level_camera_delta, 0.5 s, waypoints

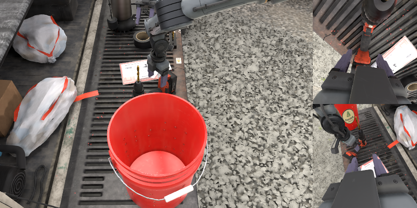R -63 750 1067, -14 67 -73, -99 -4 15, 47. L -6 933 891, -5 100 -4, -66 0 75, 76. Base. Camera 1069, -1 78 62, 100 1 0

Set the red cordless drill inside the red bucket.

R501501500 L475570480500500499492
